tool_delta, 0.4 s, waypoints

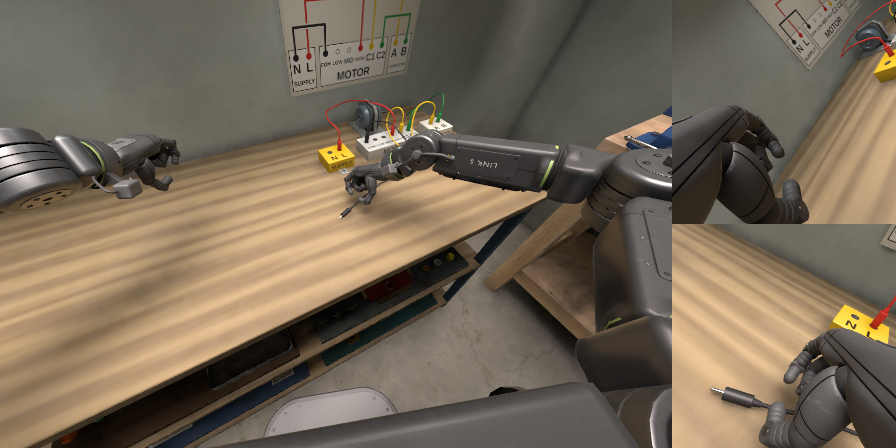R 47 424 436, -31 92 -25, -62 0 78, 12, tips 15 22 90, 14 56 91, 5 36 62, -8 34 55, -18 33 50. L -302 286 364, 5 92 39, -11 39 -91, 14, tips 14 -21 90, 15 -58 92, 5 -37 63, -8 -33 55, -18 -33 50. Base. Head -8 50. Camera 451, 0 77 64, 100 0 0

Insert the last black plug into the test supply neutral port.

R516496531500500500499t500501501i500500501m500500500r500500501l500500500 L500500500500500500501t500500500i500500500m500500500l500500500 B500500500
